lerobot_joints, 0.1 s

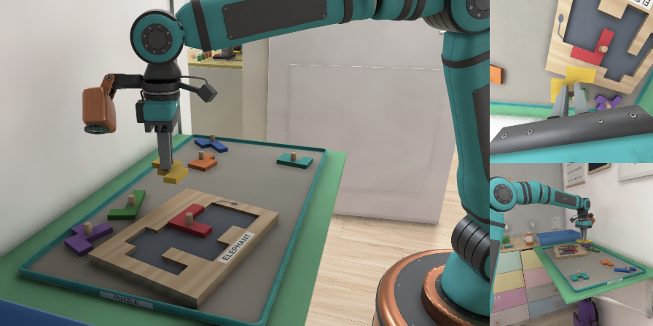R joints -15 15 85 0 78 8, 791 193 115, 1 1 -100, -12 99 1, 11. Camera 579 888 416, 8 -91 -40, -100 -9 0
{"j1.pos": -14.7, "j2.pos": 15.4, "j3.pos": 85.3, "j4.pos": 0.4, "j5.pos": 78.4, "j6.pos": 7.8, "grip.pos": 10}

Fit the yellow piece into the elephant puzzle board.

{"j1.pos": -16.0, "j2.pos": 15.6, "j3.pos": 85.1, "j4.pos": 0.4, "j5.pos": 78.1, "j6.pos": -2.5, "grip.pos": 0}
